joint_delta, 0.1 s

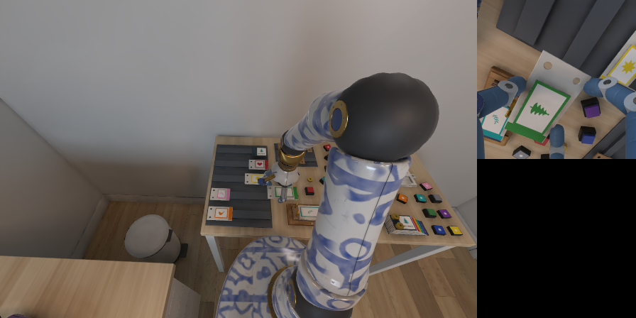R joints -1 17 1 130 -1 32 4, 399 9 92, 1 0 -100, 100 -3 1, 68, tips 0 -45 147, 35 21 146, -35 21 146. Torso joints 545. Base. Camera 16 153 743, 62 1 -78, 2 -100 0

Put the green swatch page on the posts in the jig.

R567473484537504494416485t500508499i498495499m502495499 B500500500
